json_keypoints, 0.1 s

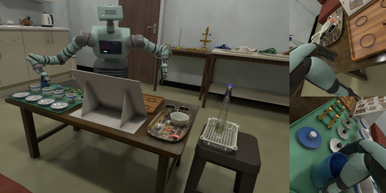R 392 -484 53, 0 0 -100, 61 80 0, 75, tips 13 -4 104, 18 83 105, 4 83 105. L 450 419 165, 0 0 -100, -100 0 0, 81, tips 13 11 103, 18 -89 104, 3 -89 105. Base. Camera 1774 108 497, -92 12 -36, 11 99 6
{"right": {"points": [391.5, -484.0, 172.6, 363.0, -521.4, 52.5, 420.4, -446.2, 52.7], "thumb": [12.5, -4.1, 104.5], "index": [17.7, 83.2, 105.1], "middle": [3.6, 82.9, 105.2]}, "left": {"points": [450.5, 418.9, 285.1, 399.9, 419.3, 165.3, 500.5, 419.0, 165.0], "thumb": [12.6, 10.7, 103.1], "index": [17.8, -89.3, 104.2], "middle": [3.4, -89.4, 105.4]}, "base": [0.0, 0.0, 0.000]}

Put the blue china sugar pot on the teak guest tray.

{"right": {"points": [391.5, -483.8, 172.8, 363.7, -520.3, 52.7, 419.6, -447.2, 52.9], "thumb": [12.6, -1.6, 104.5], "index": [17.7, 80.2, 105.1], "middle": [3.6, 80.5, 105.2]}, "left": {"points": [450.3, 418.9, 285.2, 399.7, 419.3, 165.4, 500.3, 419.0, 165.1], "thumb": [12.5, 10.1, 103.2], "index": [17.7, -88.7, 104.3], "middle": [3.4, -89.5, 105.3]}, "base": [0.1, 0.0, 0.000]}
